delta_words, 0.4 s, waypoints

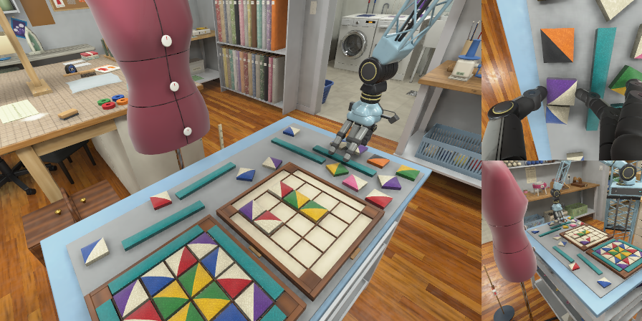R 416 512 782, 0 100 0, -81 0 -59, 52, tips 0 -40 176, 30 117 163, 0 36 178, -30 116 164. Base. Camera 563, -3 58 81, 100 5 0

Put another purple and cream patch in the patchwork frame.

R left 32 up 29 near 47 cw 10 close 16t500503499i500497503m500496499r500494504 B500500500
